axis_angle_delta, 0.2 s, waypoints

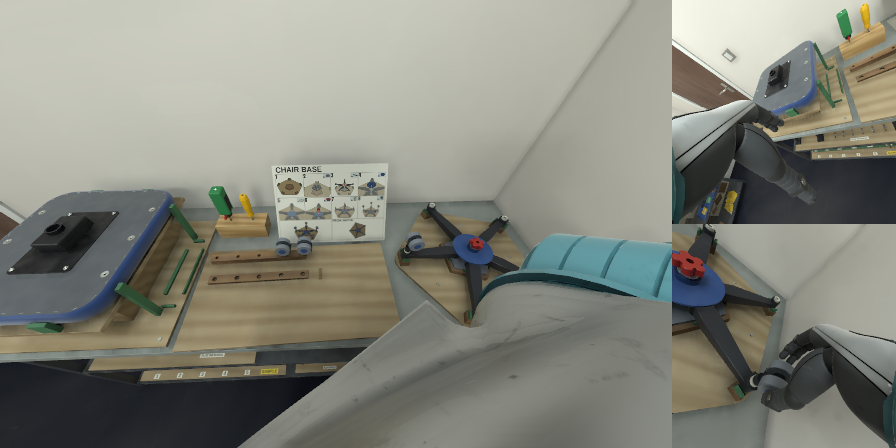R -11 -797 144, -5 -2 -100, 64 -77 -1, 57, tips 15 10 124, 21 83 125, 4 83 125. L 366 421 349, 0 0 -100, -100 0 0, 96, tips 15 12 123, 21 -106 124, 4 -106 125. Base. Head -34 48. Camera 95 -44 720, 55 -37 -74, -56 -83 0

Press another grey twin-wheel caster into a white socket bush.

right position: 1.4 0.4 2.0; gripper: 5.6; thumb: 0.0 0.1 0.0; index: 0.0 0.0 0.0; middle: 0.0 0.0 0.0
left position: 0.0 0.0 0.0
base: 0.0 0.0 0.0
head: 0.1 0.0
